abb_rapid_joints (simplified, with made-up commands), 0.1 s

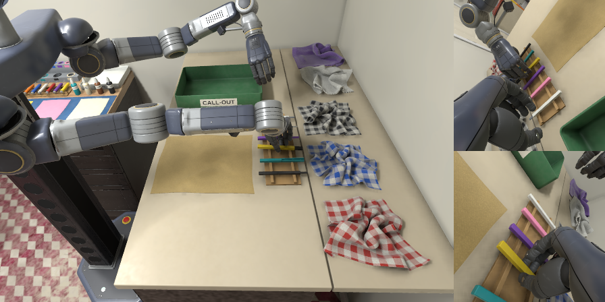R joints -21 83 67 24 -28 -80 -98, 696 10 29, 27 0 -96, 1 100 0, 7, tips 16 36 124, 21 58 126, 4 58 125, -13 53 122, -27 55 109. L joints 30 86 -49 40 90 -94 -86, 653 238 138, 28 0 -96, 0 100 0, 26, tips 15 -26 125, 21 -67 125, 4 -67 125, -12 -68 122, -28 -70 110. Torso joints 561. Base. Camera 602 -637 641, -7 71 -70, 100 4 -7
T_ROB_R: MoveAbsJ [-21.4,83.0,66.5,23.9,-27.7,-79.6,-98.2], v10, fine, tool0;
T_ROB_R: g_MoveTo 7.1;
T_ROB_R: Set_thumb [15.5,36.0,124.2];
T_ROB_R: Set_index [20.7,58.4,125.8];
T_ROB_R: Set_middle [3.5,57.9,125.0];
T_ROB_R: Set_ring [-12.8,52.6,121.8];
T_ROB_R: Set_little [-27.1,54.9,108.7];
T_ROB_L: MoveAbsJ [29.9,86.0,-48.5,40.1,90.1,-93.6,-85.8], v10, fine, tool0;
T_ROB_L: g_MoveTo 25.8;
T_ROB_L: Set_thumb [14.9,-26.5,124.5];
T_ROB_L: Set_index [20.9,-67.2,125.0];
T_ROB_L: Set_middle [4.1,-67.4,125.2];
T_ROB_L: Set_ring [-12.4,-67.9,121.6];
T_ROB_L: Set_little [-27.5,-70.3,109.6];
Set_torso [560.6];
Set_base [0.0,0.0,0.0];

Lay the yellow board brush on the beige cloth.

T_ROB_R: MoveAbsJ [-21.9,83.9,66.0,24.9,-27.8,-80.9,-97.5], v80, fine, tool0;
T_ROB_R: g_MoveTo 0.0;
T_ROB_R: Set_thumb [16.2,49.0,119.7];
T_ROB_R: Set_index [20.3,49.0,122.6];
T_ROB_R: Set_middle [3.8,53.9,123.1];
T_ROB_R: Set_ring [-12.6,51.4,121.0];
T_ROB_R: Set_little [-27.0,54.9,108.7];
T_ROB_L: MoveAbsJ [30.0,86.0,-48.5,40.2,90.1,-93.6,-85.8], v10, fine, tool0;
T_ROB_L: g_MoveTo 25.6;
T_ROB_L: Set_thumb [14.5,-26.3,124.5];
T_ROB_L: Set_index [20.9,-67.4,125.0];
T_ROB_L: Set_middle [4.1,-67.6,124.9];
T_ROB_L: Set_ring [-12.4,-67.8,121.7];
T_ROB_L: Set_little [-27.7,-70.6,109.6];
Set_base [-0.1,-0.1,0.0];
